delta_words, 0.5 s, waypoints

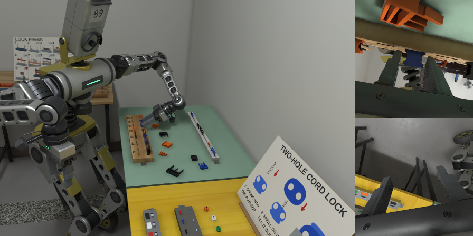R -295 568 706, 0 100 -1, -76 0 65, 70. L -122 747 1402, -84 51 -19, 22 -1 -98, 39. Base. Camera 790, 3 45 89, 100 -7 0

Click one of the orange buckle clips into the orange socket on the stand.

R near 1 tipaway 0 L right 25 up 30 near 5 tipaway 0 B500500500
